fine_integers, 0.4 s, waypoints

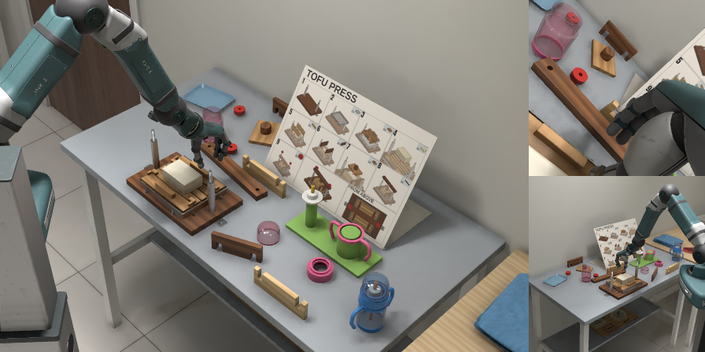R 392 -430 906, -4 -2 -100, 64 -77 -1, 38, tips 15 19 125, 21 71 125, 5 71 126. Base. Camera -1132 -476 2137, 76 -5 -65, -5 -100 1
39200,-43032,90617,29458,10628,-676,3770,1547,1854,12493,2121,7113,12542,457,7135,12578,0,0,0

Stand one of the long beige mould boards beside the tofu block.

40655,-51925,89537,29427,10957,-205,2744,1555,2437,12376,2119,6860,12520,458,6848,12457,9,0,-4
